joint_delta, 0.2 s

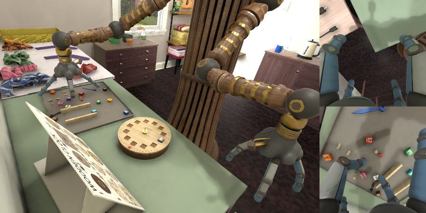R joints 74 51 -82 86 51 -94 -51, 634 -542 70, -1 1 -100, 52 86 0, 57, tips 0 -38 179, 146 0 157, 0 38 179, -146 0 157. L joints -30 45 78 98 -45 -104 33, 629 438 107, 0 0 -100, 0 -100 0, 195, tips 0 110 179, 110 0 179, 0 -110 179, -110 0 179. Torso joints 432. Base. Camera 1187 284 603, -76 -37 -54, -50 86 10

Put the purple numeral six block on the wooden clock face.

R504499514468490512528501t500500500i499500500m500500500r500500500 L501500500500500499500500 T499 B500500500
